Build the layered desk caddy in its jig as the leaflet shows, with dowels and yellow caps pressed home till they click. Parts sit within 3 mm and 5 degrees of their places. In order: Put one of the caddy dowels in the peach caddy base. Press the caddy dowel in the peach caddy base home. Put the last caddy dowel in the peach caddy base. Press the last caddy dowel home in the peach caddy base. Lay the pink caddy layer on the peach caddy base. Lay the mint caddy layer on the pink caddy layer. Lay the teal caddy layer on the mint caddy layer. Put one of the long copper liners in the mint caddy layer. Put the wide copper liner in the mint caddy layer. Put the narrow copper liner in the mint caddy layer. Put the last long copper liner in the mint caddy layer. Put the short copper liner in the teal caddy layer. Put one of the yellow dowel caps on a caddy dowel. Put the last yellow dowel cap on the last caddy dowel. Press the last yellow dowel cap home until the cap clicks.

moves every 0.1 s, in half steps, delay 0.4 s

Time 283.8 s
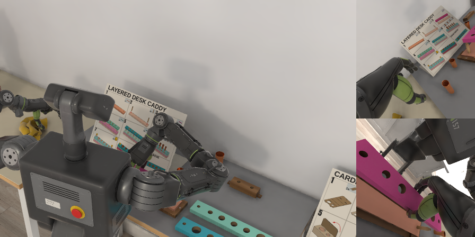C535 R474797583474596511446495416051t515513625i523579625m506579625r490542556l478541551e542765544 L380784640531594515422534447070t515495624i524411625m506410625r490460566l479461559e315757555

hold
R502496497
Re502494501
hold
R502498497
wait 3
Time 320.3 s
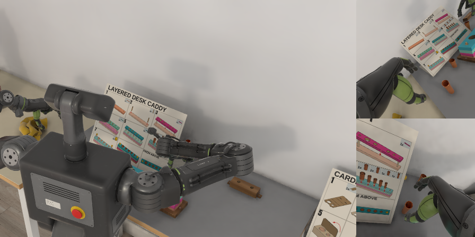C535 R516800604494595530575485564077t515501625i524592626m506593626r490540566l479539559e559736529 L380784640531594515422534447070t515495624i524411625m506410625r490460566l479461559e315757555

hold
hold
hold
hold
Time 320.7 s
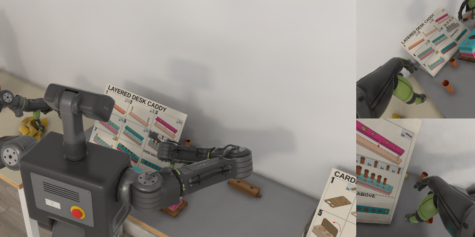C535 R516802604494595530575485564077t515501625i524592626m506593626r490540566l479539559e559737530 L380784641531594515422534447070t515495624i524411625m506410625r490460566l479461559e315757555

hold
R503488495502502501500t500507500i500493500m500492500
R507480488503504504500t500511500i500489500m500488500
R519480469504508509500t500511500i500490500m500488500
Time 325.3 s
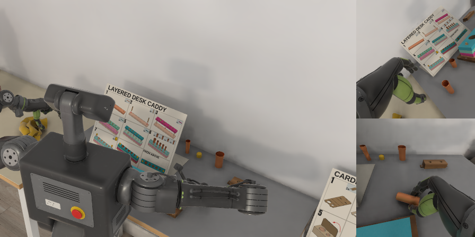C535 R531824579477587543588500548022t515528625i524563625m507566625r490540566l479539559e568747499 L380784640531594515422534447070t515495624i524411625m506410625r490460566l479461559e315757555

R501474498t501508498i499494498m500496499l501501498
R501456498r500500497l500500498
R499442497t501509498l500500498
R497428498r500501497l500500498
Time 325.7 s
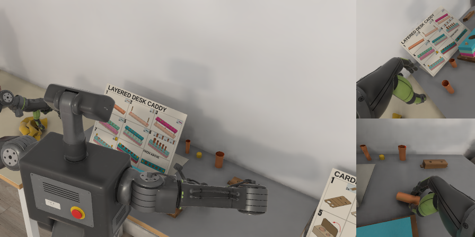C535 R531823579476587543588500548020t515530624i524564626m506566625r490540562l479539556e568747499 L380784640531594515422534447070t515495624i524411625m506410625r490460566l479461559e315757555

R494422499501496498500
R492438498503484490500e503474479
R489458499505470482500m500497499r500501499l500501499
R488470500508460477500
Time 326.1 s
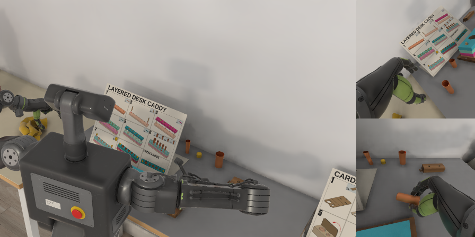C535 R531813579476587543588500548020t515529624i524563625m506566625r490540559l479540553e569743495 L380784640531594515422534447070t515495624i524411625m506410625r490460566l479461559e315757555

R487474499509458475500
R486474497507458474500r500501499
R485474498507458474500
R483476497509458475500
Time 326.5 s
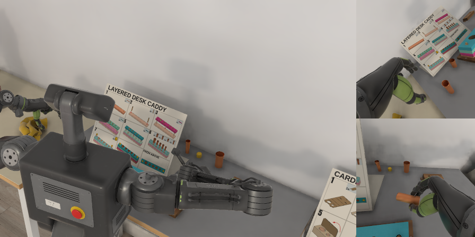C535 R528801580479589541576488564020t515529625i524563625m506566625r490542557l478541552e569739489 L380784640531594515422534447070t515495624i524411625m506410625r490460566l479461559e315757555

R482476499509458475500
R482476499506458476500
R480478498506456476500
R480480498509456475500
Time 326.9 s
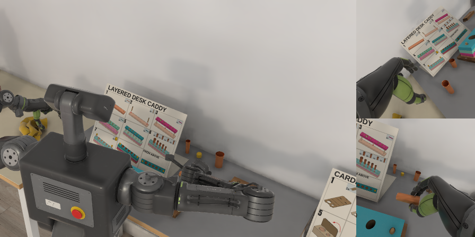C535 R526796580483590540552474581020t515529625i524563625m506566625r490542557l478541552e569738483 L380784640531594515422534447070t515495624i524411625m506410625r490460566l479461559e315757555

R481482497509458475500
R481482497507458474500t502511497i499494498m500496498l500501499
R480484498507458474500t502510498i499494499m500496499
R479486500507458474500
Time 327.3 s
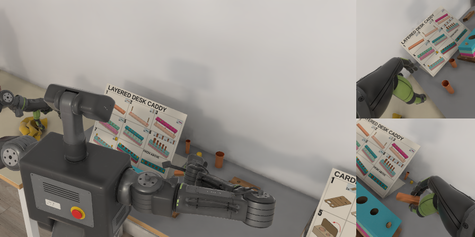C535 R521791580487591540512461591020t515529625i524563625m506566625r490542557l478541552e568738478 L380784640531594515422534447070t515495624i524411625m506410625r490460566l479461559e315757555

R479488497507458474500m500497499
R479490497507456474500
R479490497507458474500
R478490499507458474500
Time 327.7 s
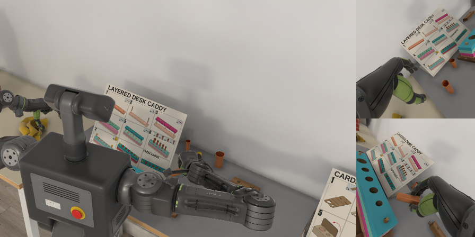C535 R517788580492590542476457587020t515529625i524563626m507566625r490543556l478542551e568736477 L380784640531594515422534447070t515495624i524411625m506410625r490460566l479461559e315757555

R479494497507456474500e504488518
R479496497507456474500e503494520
R475498495507456474500e502492529
R474496497509456475500e502490529
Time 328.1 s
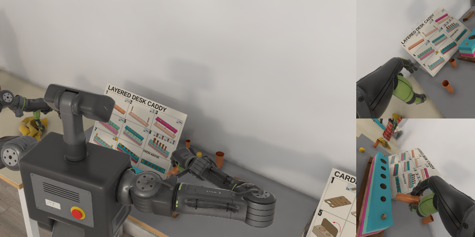C535 R513786579496589545446460574020t515529625i524563626m507566625r490543556l478542551e568733480 L380784640531594515422534447070t515495624i524411625m506410625r490460566l479461559e315757555

R474500497507456474500
R474502497507456474500
R474500497507456474500
R475502495507458474500
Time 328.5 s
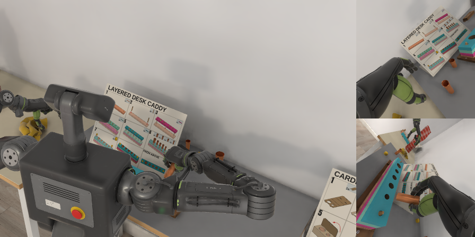C535 R508785580498587549418470550020t515529625i524563626m507566625r490543556l478542551e569731485 L380783640531594515422534447070t515495624i524411625m506410625r490460566l479461559e315757555

R477504496509458475500
R477506496514460483500t502511497i499493498m500496499
R477508496522462489500t501510497
R478510495529466498500t501511497
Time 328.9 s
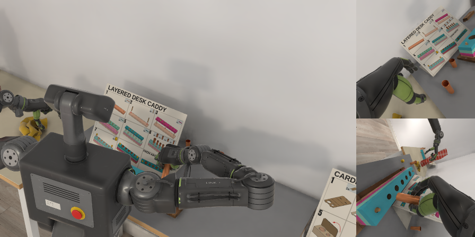C535 R502786580498585553403487519020t515529625i524563626m507566625r490543556l478542551e569730494 L380784640531594515422534447070t515495624i524411625m506410625r490460566l479461559e315757555

R478512495534468505500t501512497i498492498
R482512495534472509500i498492497m499495498r499501499
R484512496530476508500t502511497i498493497m499496498
R488510498527480506500t502509498i499494498m499497499
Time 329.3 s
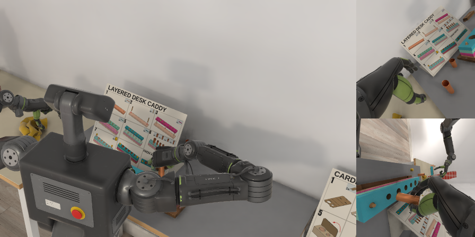C535 R496788580489576564401498486020t515530625i524563626m507566625r490543556l478542551e569733497 L380784641531594515422534447070t515495624i524411625m506410625r490460566l479461559e315757555

R489508499520482504500
R492506498514486503500t501509498
R494502499510492503500
R497500498506496501500
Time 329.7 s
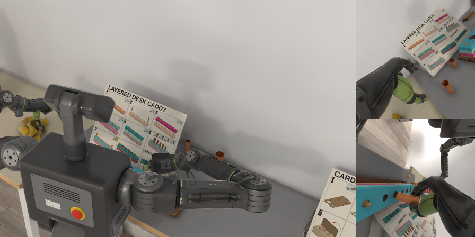C535 R491790580473559576406498467020t516529625i523563625m506566625r490543556l478542551e569741495 L380784640531594515422534447070t515495624i524411625m506410625r490460566l479461559e315757555

hold
hold
R503502502497500505500
R504504505495500509500
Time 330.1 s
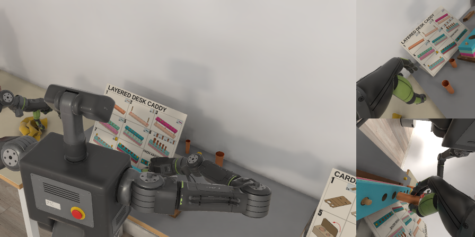C535 R490791580466553578408499461020t516529625i524564626m506566625r490543556l478542551e569744495 L380784640531594515422534447070t515495624i524411625m506410625r490460566l479461559e315757555

R504508505
R502510501499500502500t500509497r500500501
R501510498
R499510497
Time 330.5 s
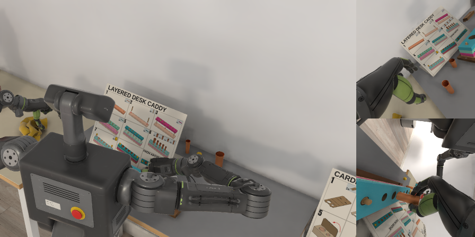C535 R490792581464553577408496460020t516529625i524564626m506566625r490543556l478542551e568746495 L380784640531594515422534447070t515495624i524411625m506410625r490460566l479461559e315757555

R499510497
R501508498e497516496
R502504497e497512496
R502502497
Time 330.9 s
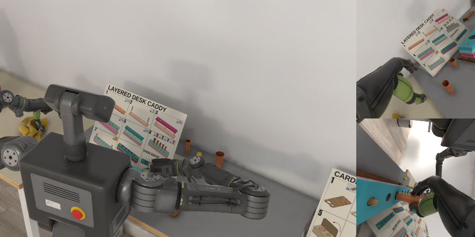C535 R490795581464553577408495460020t515529624i524563626m506566625r490543557l478542551e568747496 L380784640531594515422534447070t515495624i524411625m506410625r490460566l479461559e315757555

hold
hold
R501506498
R501516498
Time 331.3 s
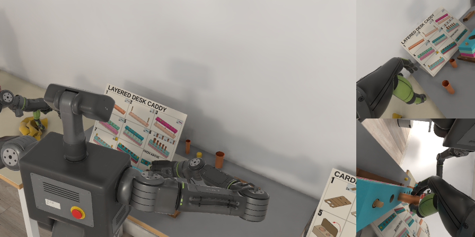C535 R490796581464553577408495460020t515530624i524564626m506566625r490543557l478542551e568749496 L380784640531594515422534447070t515495624i524411625m506410625r490460566l479461559e315757555

R501522498e497520498
R502526497
R500522496t500509498m501497499
R501516498
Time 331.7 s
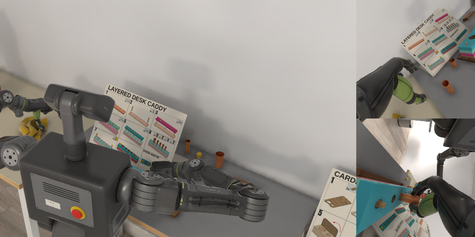C535 R490799582464553577408495460020t515530624i524564626m506566625r490543557l478542551e568750496 L380784640531594515422534447070t515495624i524411625m506410625r490460566l479461559e315757555

hold
hold
hold
Rt500504499i500497499m500498499
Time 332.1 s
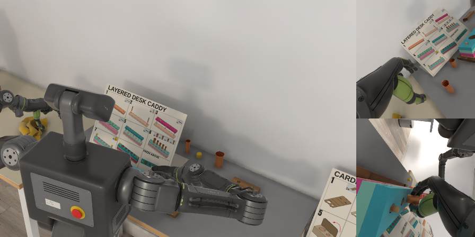C535 R490803582464553577408495460020t515530624i524564626m507566625r490543557l478542551e567754496 L380784640531594515422534447070t515495624i524411625m506410625r490460566l479461559e315757555

Rt500500499i500499500m500499500
Rt500498500i500502500m500502500
Rt500496500i500504500m500504500
Rt500490501i500513500m500511500r500500502l500499501
R499494497t500476500i500522500m500521500r500497504l501497503
R499480497t500480500i500520499m500517500r500499504l500499504
R503468499499502502500t500488499i500511499r501497504l501498504
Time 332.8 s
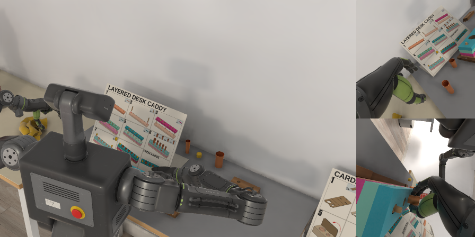C535 R490804582464553577408495460025t515527624i524566626m507568625r490543557l478542551e567754496 L380784640531594515422534447070t515495624i524411625m506410625r490460566l479461559e315757555

R512466507494510503500m499502500r501498504l501499505
R525470516488522505500r500498503
R546478532484532507500r500500502
R563486547481538510500r500500502l500500501
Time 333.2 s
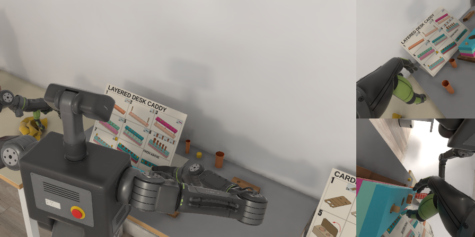C535 R490801582464553577408495461066t514506625i524587625m507587625r490541561l478540554e567752495 L380784640531594515422534447070t515495624i524411625m506410625r490460566l479461559e315757555

R576492556478540511500r500501501l500500501
R581496561478538511500r500501501
R579498560479540509500
R577498559479542509500e502474526
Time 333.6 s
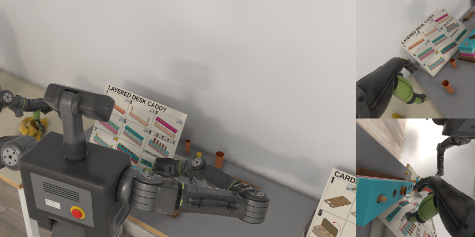C535 R498796587476559577403487479068t514505624i524588625m506588625r490539564l479539558e568749494 L380784640531594515422534447070t515495624i524411625m506410625r490460566l479461559e315757555

R578500557476544510500
R577500559476544510500
R577500559476546510500
R577498559476544510500
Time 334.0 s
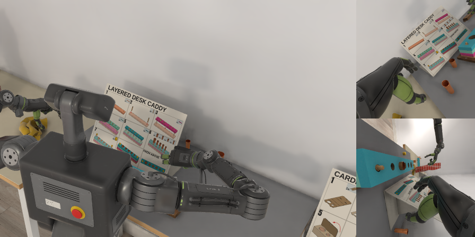C535 R518796602495572569404478516068t514505624i524588625m506588625r491540566l479539559e568745499 L380784640531594515422534447070t515495624i524411625m506410625r490460566l479461559e315757555

R581498561479542509500e490468556
R582502562481538510500e485476560
R581506561481538510500
R573510554479538509500
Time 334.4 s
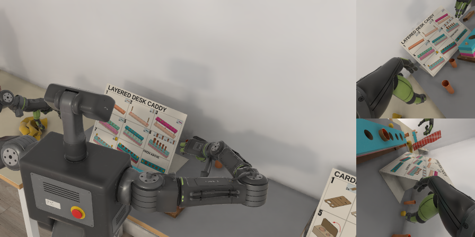C535 R534796613508583556415476547068t514505624i524588625m506588625r491540566l479539559e567739508 L380784640531594515422534447070t515495624i524411625m506410625r490460566l479461559e315757555

R555510542480534507500
R534512526485528506500
R518514512492518502500
R510518503496510500500
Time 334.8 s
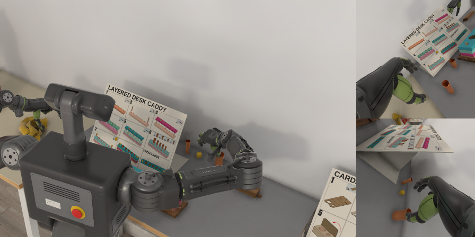C535 R553798628515592536437481575068t514505624i524588625m506588625r491540566l479539559e563735522 L380784641531594515422534447070t515495624i524411625m506410625r490460566l479461559e315757555

hold
R499504497
hold
hold
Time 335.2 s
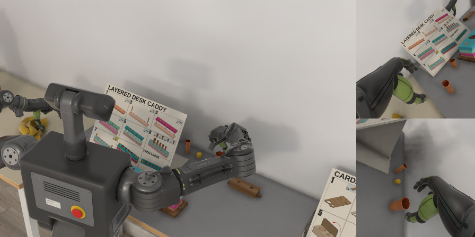C535 R559802632517595526450485585068t514505624i524588625m506588625r491540566l479539559e560734528 L380784640531594515422534447070t515495624i524411625m506410625r490460566l479461559e315757555

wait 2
R503508499t501507500i500494500m500495500
R505520498
R505530498t500506500i500494500m500495500
R503532499502500501500t500505500i500495500m500495500e495522509
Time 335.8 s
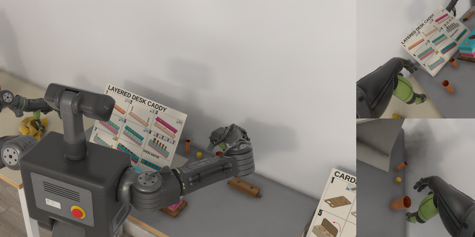C535 R559802632517595526450485585068t514505624i524588625m506588625r491540566l479539559e560734529 L380784640531594515422534447070t515495624i524411625m506410625r490460566l479461559e315757555

R501528498t500505501i500495501m500495500
R501520498i500495500m500495499
R499510497t500504500i500495500m500495500
Rt500504500i500494500m500495500
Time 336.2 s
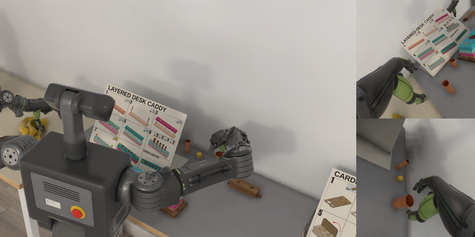C535 R559809632517595527450485585054t515512624i524581625m506582625r491540566l479539559e559739530 L380784641531594515422534447070t515495624i524411625m506410625r490460566l479461559e315757555

R501496498t500504500i500495500m500496500
R501496498t500504500i500494500m500495500
Rt500504500i500494500m500495500
Rt500505500i500494500m500495500
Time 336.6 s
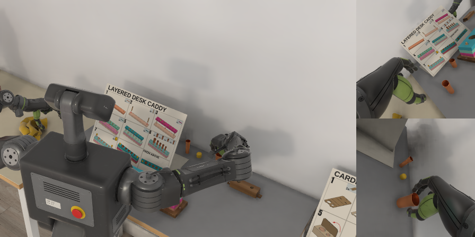C535 R559812632517595527450485585042t515518624i524574626m506575625r491540566l479539559e559741530 L380784640531594515422534447070t515495624i524411625m506410625r490460566l479461559e315757555

Rt499500500i499500500m500498500
Rt500505499i499498499m500499499
Rt501510498i499496499m500497499r500500498l500501498
Rt501513497i500493498m500495498r500500497l501500497
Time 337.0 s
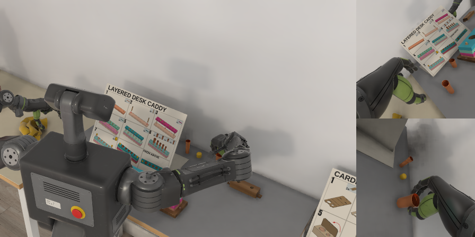C535 R559812632517595527450485585034t515521625i524569626m506570625r491540566l479539559e559741530 L380784640531594515422534447070t515495624i524411625m506410625r490460566l479461559e315757555

Rl501500497
Ri499492498m500494498r500500497l501501498
R501496498t501512498i499493499r499500497l500500498
R501486498l500500498
R499472497r500500497l500500498
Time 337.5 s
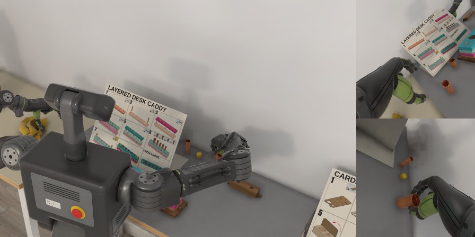C535 R560812632517595527450485585032t515522624i524568625m506570625r491540563l479539557e559741530 L380784640531594515422534447070t515495624i524411625m506410625r490460566l479461559e315757555

R498458495
R498448492r500501497l500501498
R492436486e506452490
R484428475
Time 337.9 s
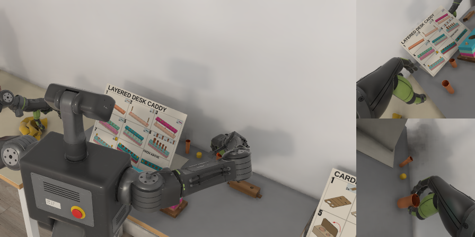C535 R560810632517595527450485585032t515522624i524568626m506570625r490540560l479539554e559739530 L380784641531594515422534447070t515495624i524411625m506410625r490460566l479461559e315757555

R470430456498496499500r500501499l500501499
R457440437498492499500
R448456425497492501500e520470435
R442474420497492501500r499501499e521494434
